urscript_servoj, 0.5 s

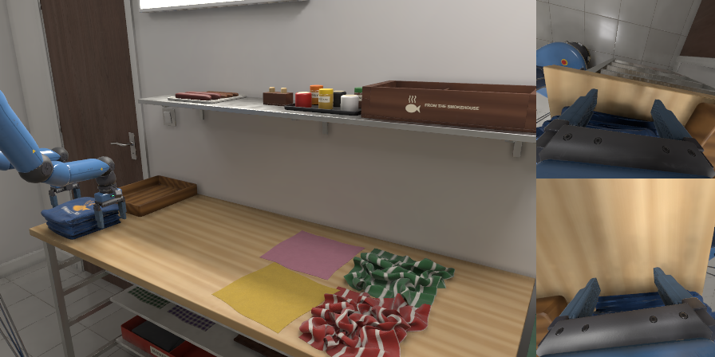R joints -13 21 61 0 -82 -74, 543 -108 55, 1 -1 -100, -100 5 -1, 94. L joints -1 21 60 0 -82 -92, 557 207 54, 0 0 -100, 100 -5 0, 94. Torso joints 841. Base. Camera -473 -1494 724, 80 51 -30, 53 -85 -2
servoj([-0.2330, 0.3656, 1.0652, -0.0075, -1.4264, -1.2860]) # right
rq_move(1) # right
servoj([-0.0170, 0.3747, 1.0493, 0.0024, -1.4233, -1.6021]) # left
rq_move(0) # left
set_torso([0.841])
set_base([0.000, 0.000, 0.0000])

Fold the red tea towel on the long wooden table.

servoj([-0.2894, 0.3991, 1.0068, -0.0080, -1.3998, -1.2293]) # right
servoj([-0.0707, 0.3782, 1.0368, 0.0022, -1.4129, -1.5486]) # left
set_base([0.000, 0.000, 0.0001])
